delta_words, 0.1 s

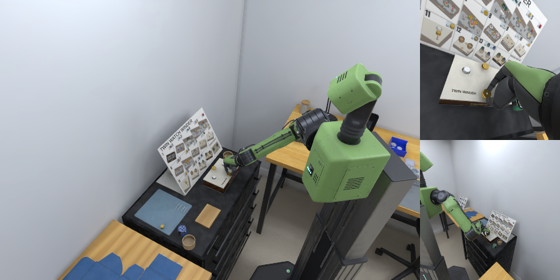R 124 1200 1114, 1 100 1, -61 0 80, 6, tips 8 32 123, 16 61 125, 7 44 69, -10 42 61. Base. Camera 2147, 1 66 76, 100 -2 0

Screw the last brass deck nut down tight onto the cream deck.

R left 2 up 1 near 3 tipaway 0 open 1t507496500i500503500m500500500r500500500 B500500500
